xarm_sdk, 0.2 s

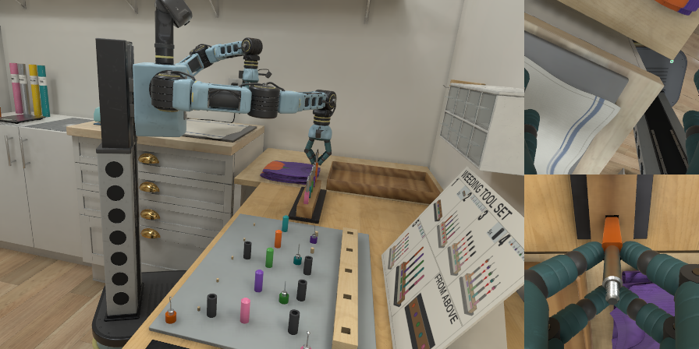R 600 -113 129, 0 0 -100, -90 44 0, 9, tips 19 -12 131, 19 13 131, -19 6 128, -19 -7 128. L 393 225 299, 0 0 -100, 0 -100 0, 112, tips 19 66 131, 19 -66 131, -19 -66 131, -19 66 131. Base. Camera 106 -1357 466, 22 93 -29, 98 -21 6
right.set_servo_cartesian([599.7, -112.7, 128.7, 179.9, 0.1, -115.8])
right.set_gripper_position(68)
right.move_thumb(18.6, -12.0, 130.6)
right.move_index(18.6, 13.2, 130.9)
right.move_middle(-18.6, 6.1, 128.0)
right.move_ring(-18.6, -6.5, 128.1)
left.set_servo_cartesian([393.3, 225.0, 298.8, 179.9, 0.1, 0.0])
left.set_gripper_position(850)
left.move_thumb(18.6, 66.1, 131.0)
left.move_index(18.6, -66.1, 131.0)
left.move_middle(-18.6, -66.1, 131.0)
left.move_ring(-18.6, 66.1, 131.0)
base.move(0.0, 0.0, 0.0)

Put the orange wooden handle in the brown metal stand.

right.set_servo_cartesian([600.1, -112.4, 121.0, 180.0, 0.1, -115.9])
right.set_gripper_position(0)
right.move_thumb(18.6, -4.1, 127.6)
right.move_index(18.6, -0.6, 125.2)
right.move_middle(-18.6, 1.2, 125.9)
right.move_ring(-18.6, -2.3, 126.1)
left.set_servo_cartesian([393.4, 225.1, 298.7, 180.0, 0.1, 0.0])
base.move(0.0, -0.1, 0.0)
